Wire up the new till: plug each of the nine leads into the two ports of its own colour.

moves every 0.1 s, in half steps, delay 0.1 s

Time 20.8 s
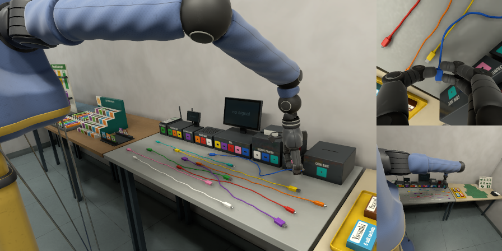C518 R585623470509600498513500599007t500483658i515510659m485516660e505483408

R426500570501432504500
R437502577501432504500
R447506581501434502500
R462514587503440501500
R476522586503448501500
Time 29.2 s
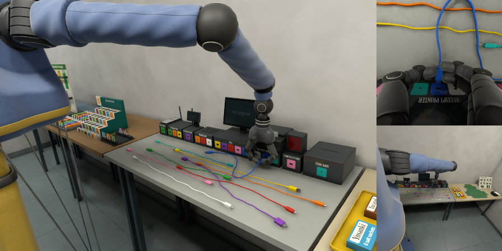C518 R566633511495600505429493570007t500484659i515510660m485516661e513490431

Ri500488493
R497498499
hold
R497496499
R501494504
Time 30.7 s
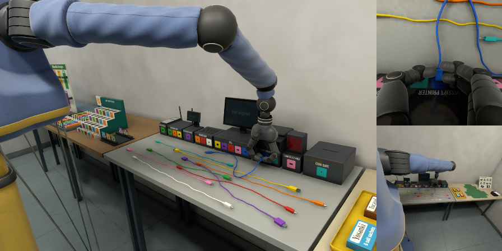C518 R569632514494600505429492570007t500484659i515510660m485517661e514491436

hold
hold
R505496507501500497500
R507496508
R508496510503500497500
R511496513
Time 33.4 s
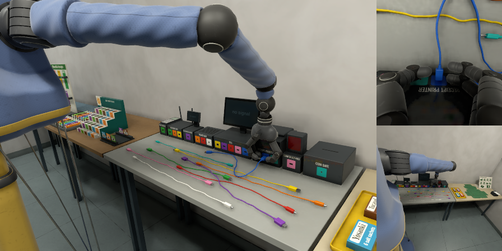C518 R570631515497600507429493570032t500473659i515526660m485527660e514490434

R478466491499518498500m500499500
R464464490499534498500
R455470487500550496500
R448482487500562496500
R447492494499566496500
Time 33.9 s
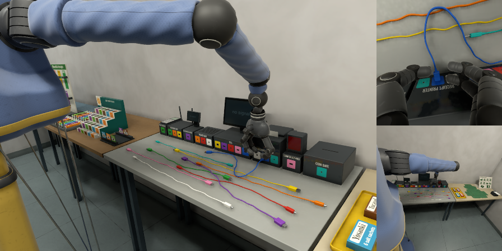C518 R563624512502600508451494587031t500473659i515526660m485526660e511487424

R447494500499568496500e496500489
R447496507497568497500
R450496508497568497500
R452498514497566497500
R455500517497566497500
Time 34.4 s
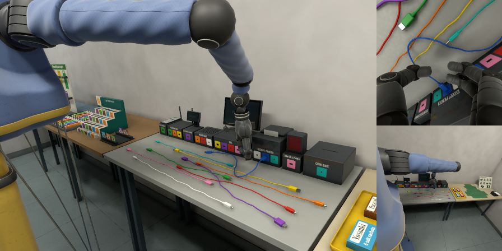C518 R550624513509600502510497599031t500473659i515526660m485526660e510487420

R460506523497568499500e513512540
R464512528496568500500
R464516530496560500500
R463520527496550500500
R469518520497532499500
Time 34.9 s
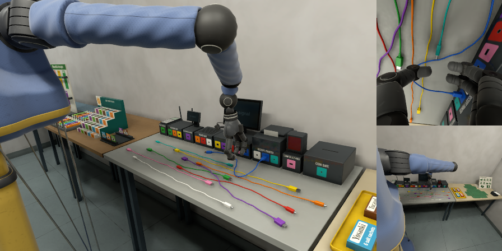C518 R541627519509599494562499578031t500473659i515526660m485526660e512491430

R474512512499516498500
R484504504500506500500
hold
R497496499
hold
R496498501t500504500i500496500m500496500
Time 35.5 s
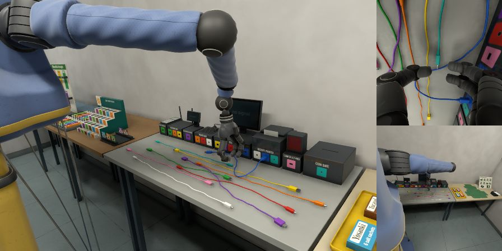C518 R537630521508599492571500571031t500473659i515526660m485526660e513494434

R494502502t500505500i500495500m500495500
R489510504i500495500
R484522508t500501499i500498499m500498499
R478530510t500506496i500495497m500494497
R482532509t500500499i500499500m500499500
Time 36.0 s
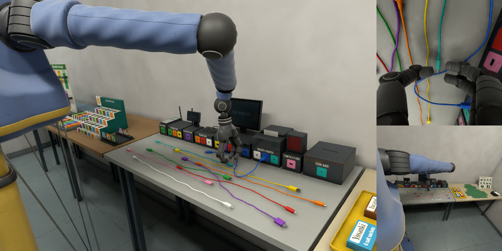C518 R535634523508599492571500571021t500478658i515521659m485521659e513495436

R487528505t500504499i500495499m500496499
R492518503t500498503i500502502m500502502
R494510500t500498502
hold
hold
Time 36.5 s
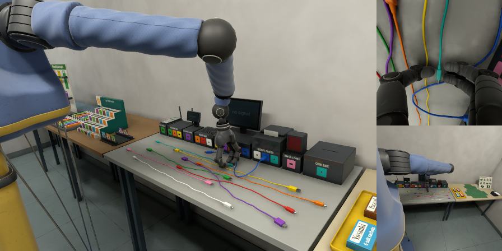C518 R533640524508599492571500571017t500479658i515518658m485520660e513499438

Rt500505501i500497502m500495500
hold
Rt500505500i500497501m500495500
R497502499t500504500i500496501m500495500
Ri500496501m500495500
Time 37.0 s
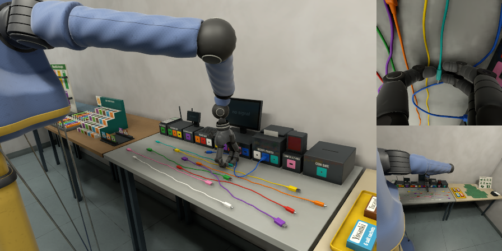C518 R533639524508599492571500571009t500483659i515515659m485515660e513499438

Rt500499500i500496501m500500499
Rt500500499i500501501m500499500
Rt500507496i500495498m500493497
R495502498t500515491i500490495m500487493
Rt500520488i500485492m500483490
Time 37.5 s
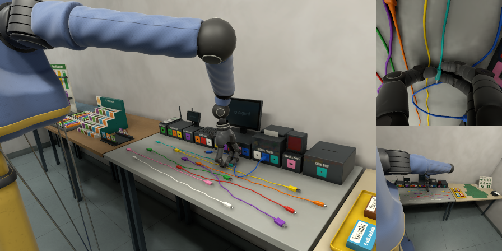C518 R533640524508599492571500571005t500485658i515512659m485512660e513499438

R494500500
R491498503
R485496510m500483491
R479492518t500519487m500482490e503502520
R480480516e504494516
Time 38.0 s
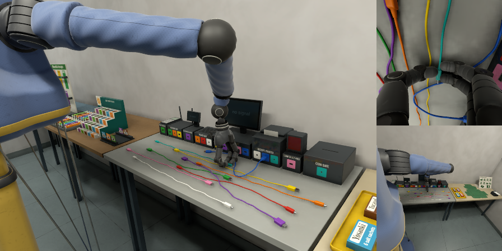C518 R531639525508599492571500571003t500486658i515511658m485512660e513499439

R488466509
R505452492500496500500
R523442475500490500500
R540440453500478500500
R555448430500462500500
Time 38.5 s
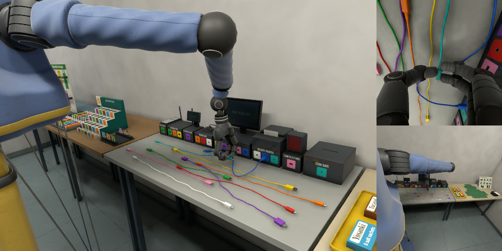C518 R533629523509599493567500574003t500486658i515511658m485512660e514495436

R566462414500448500500
R575474402500440500500
R579482396500436500500
R580488394500432500500
R581492397500432500500
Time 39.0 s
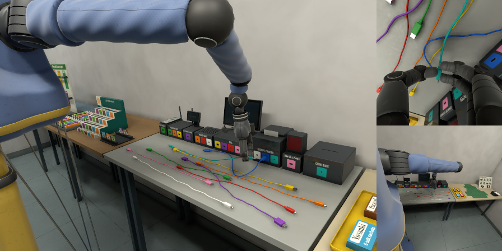C518 R552622500511599498523500597003t500486658i515511658m485512660e508486415

R585494400499432498500
R591496405499432498500
R596500409499432498500
R601504420500434500500
R605508431501436497500e514508527
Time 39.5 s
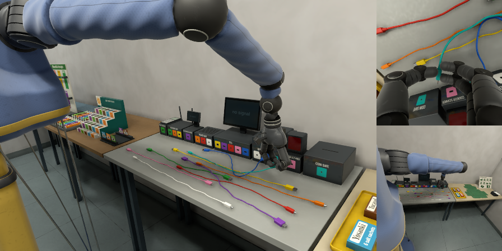C518 R576623475510599504463500593003t500486658i515511658m485512660e503482403

R602514447501444497500e524518549
R596520466499456498500e528524571
R581526483499470498500
R566524495499484496500
R544522499499494496500
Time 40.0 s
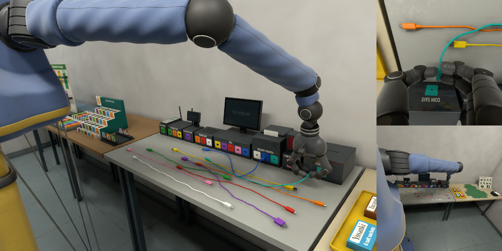C518 R601628465507599509430498571003t500486658i515511658m485512660e507486414

R527514503
R513506501
hold
hold
hold
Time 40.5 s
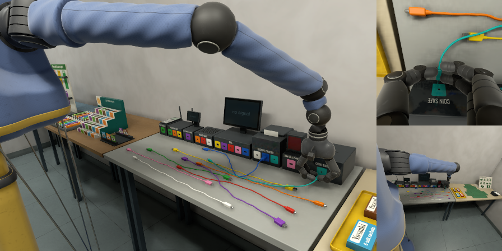C518 R607632465508599508429500570003t500486658i515511658m485512660e510490422

hold
hold
hold
hold
hold
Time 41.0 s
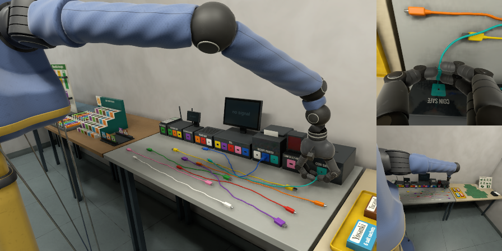C518 R607632465508599508429500570003t500486658i515511658m485512660e510490422

hold
hold
hold
hold
R498496501
R500496506498498501500
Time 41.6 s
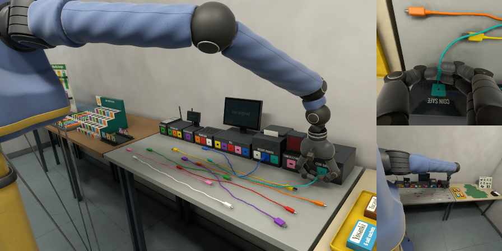C518 R607632465508599508429500570003t500486658i515511658m485512660e510490422

R505496513498494501500
R510496520498494501500
R512496521498496501500
R511494517
R509496512
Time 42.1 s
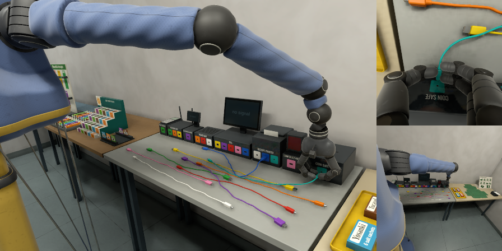C518 R609632469507599507427500568003t500486658i515511658m485512660e512492428

R505496507
R501496504
hold
hold
R502496506
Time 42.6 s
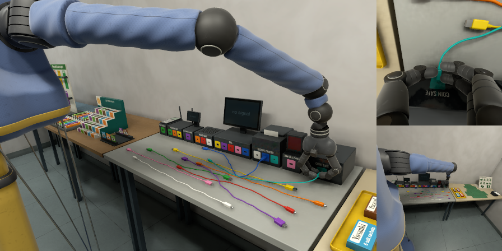C518 R611632470507600507427500568003t500486658i515511658m485513660e512493431

R505496507
R508496510
R509496512
R509494514
R510496515
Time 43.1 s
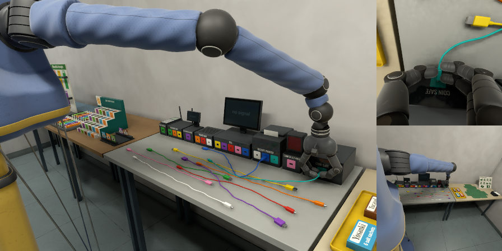C518 R612632471507600507427501568003t500486658i515511658m485513660e513494433

R512496515
hold
R505496509500500500500
R503496508
R500496504
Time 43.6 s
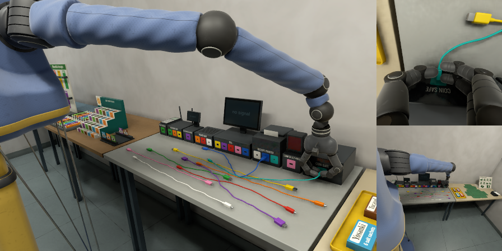C518 R613632472507600507426500568003t500486658i515511658m485513660e513494435

R496496501
R496496501
R496496501
hold
hold
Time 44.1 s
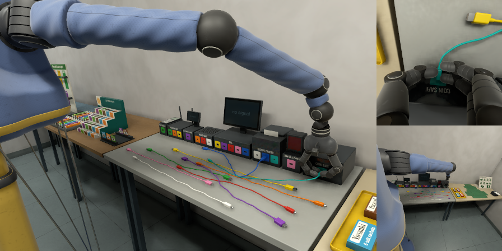C518 R613632472507600507426500568003t500486658i515511658m485513660e513494434

Rt500517489i500488493m500484491
Rt500505496i500498498m500495496
Rt500492499i500510501m500508499
R498494501t500487501i500515502m500513500
Rt500486502i500516502m500513501
Rt500492501i500508501m500507501
Rt500498500i500502500m500504500
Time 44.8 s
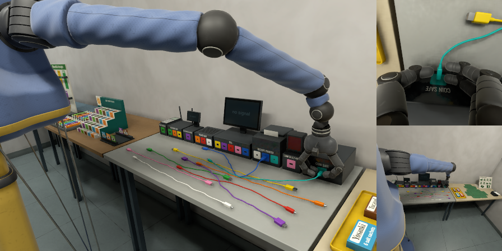C518 R613632472507600507426500568026t500475659i515524660m485523660e513494434

Rm500501500
R496496500
Rm500499500
R494490500
R491480499
R477468502500498500500
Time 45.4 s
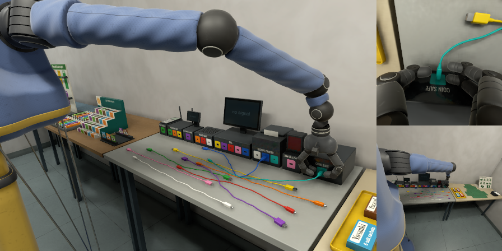C518 R613631472507600507426500568031t500473659i515526660m485526660e513493433

R450460510500496500500
R420464521500492500500
R397472534500484500500
R383480547501478502500
R378484556501472502500
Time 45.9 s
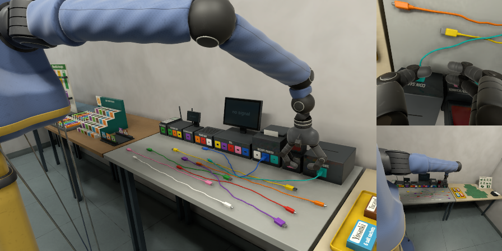C518 R596623477507599507421502561031t500473659i515526660m485526660e509486418

R379488560501470504500
R381488563501468504500e490488480
R381490565501468504500e497490492
R381488570501468502500
R381490570501468502500
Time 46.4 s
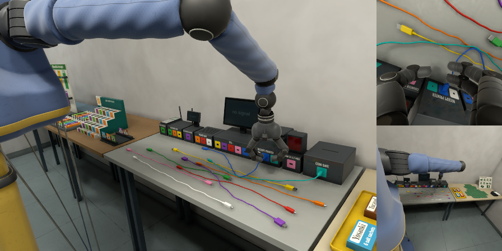C518 R565621493505599509408501538031t500473659i515526660m485526660e505482408

R383492571501468502500
R387492574501468504500
R387492576501468504500
R387494576501468502500
R389496575501468502500e518506542
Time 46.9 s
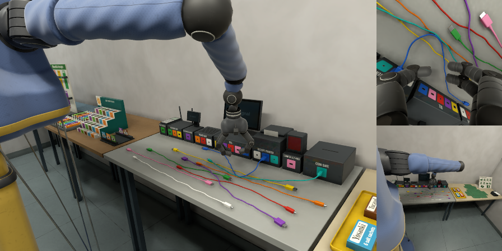C518 R536619512502599510401501510031t500473659i515526660m485526660e506483411

R390496577501468502500
R390496577501468502500
R388498578501468502500
R391498579501470502500e521516575
R392500578501470502500e521516580
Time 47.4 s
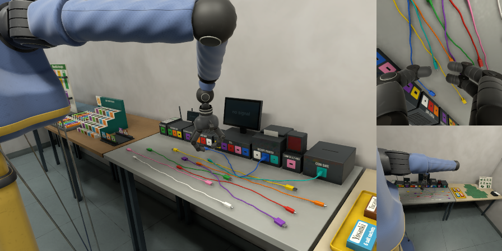C518 R508619533498599510402500482031t500473659i515526660m485526660e511486425

R392502578501468502500e520516589
R390504577500468500500
R393502580500468500500
R391504581501468502500
R393506580501470502500e505526611
